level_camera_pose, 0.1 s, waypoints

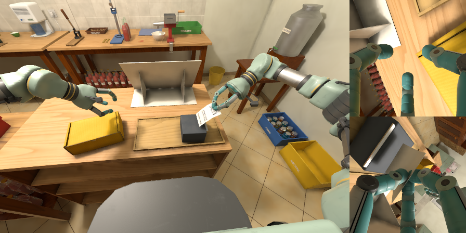R 177 385 412, -71 61 -34, -58 -79 -21, 0, tips 0 -8 146, 6 5 146, -6 4 146. L -292 393 439, 37 79 49, 22 44 -87, 44, tips 0 30 147, 26 -15 147, -26 -15 147. Base. Camera 1414, 0 73 68, 100 0 0
R544596353429561466442421479000t500500500i500500500m500500500 L427598360537579549522544413044t500500500i500500500m500500500 B500500500

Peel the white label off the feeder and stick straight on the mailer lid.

R545592353429562466441422479001t500506496i493494495m507495495 L427598360537579549522544413045t500501500
